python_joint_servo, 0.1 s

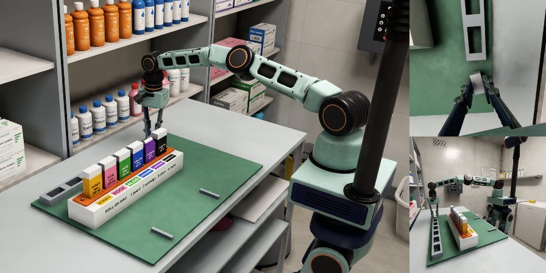R joints 15 78 34 33 -35 74 -98, 725 -75 44, -1 1 -100, 98 19 0, 24. Torso joints 435. Base. Camera -248 1242 847, 44 -78 -44, -85 -52 6
arm.servo_j([0.269, 1.367, 0.597, 0.583, -0.604, 1.295, -1.705])
arm.gripper.move(0.024)
torso.move(0.435)
base.move(0.000, 0.000, 0.000)

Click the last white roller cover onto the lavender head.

arm.servo_j([0.286, 1.234, 0.594, 0.765, -0.590, 1.266, -1.602])
arm.gripper.move(0.001)
